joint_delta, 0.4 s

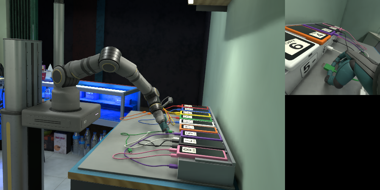R joints 24 65 55 100 73 -83 -3, 557 26 878, 51 -2 -86, -2 -100 1, 6, tips 15 26 90, 15 50 92, 5 38 53. Torso joints 587. Base. Camera 618 -1150 1250, -16 97 -17, 98 17 6

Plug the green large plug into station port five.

R501500499499497504496494t501503499i500497498m500500501 B500500500
